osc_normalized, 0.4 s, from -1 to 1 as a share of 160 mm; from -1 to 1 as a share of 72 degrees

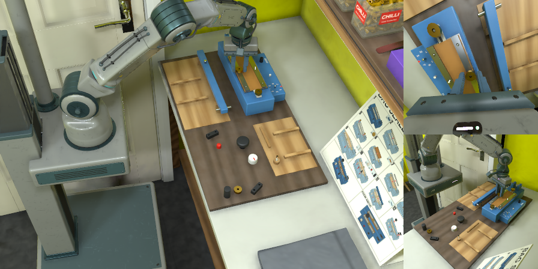R 582 171 109, 0 0 -100, -98 19 0, 28. Camera 217 -1179 1383, 11 64 -76, 98 -17 0

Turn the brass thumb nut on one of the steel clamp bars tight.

[0.002, -0.005, 0.002, -0.001, 0.000, 0.694, 0.48]
